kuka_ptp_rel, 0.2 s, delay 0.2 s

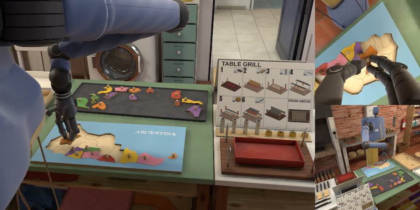R joints 76 35 -110 127 -73 -28 136, 476 -117 876, 2 2 -100, 71 70 3, 2, tips 0 -14 176, 15 13 178, -15 9 177. Torso joints 875. Base. Camera -636 -547 1670, 86 5 -50, 5 -100 -2

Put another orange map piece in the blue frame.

PTP_REL {A1 0.72, A2 -1.12, A3 -1.64, A4 0.25, A5 1.00, A6 -0.44, A7 4.41}
GRIP(0.0)
